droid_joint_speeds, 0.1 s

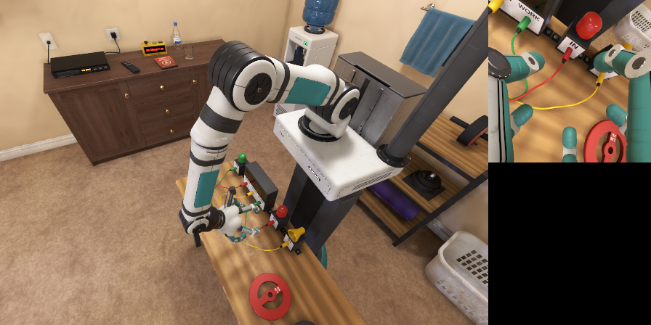R joints -11 60 106 5 61 -70, 332 73 171, -73 -6 -68, 13 96 -23, 89, tips 0 -53 147, 49 -16 146, 31 43 147, -31 42 146, -50 -16 146. Torso joints 845. Base. Camera 555 425 931, -32 -60 -73, -91 41 6

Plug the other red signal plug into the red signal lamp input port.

[0.01, -0.18, 0.03, -0.02, 0.02, 0.02, 0.31, 0.000, -0.035, 0.000, 0.034, -0.012, 0.000, 0.021, 0.028, 0.000, -0.021, 0.030, 0.000, -0.033, -0.006, 0.000, 0.001, 0.000, 0.000, 0.00]
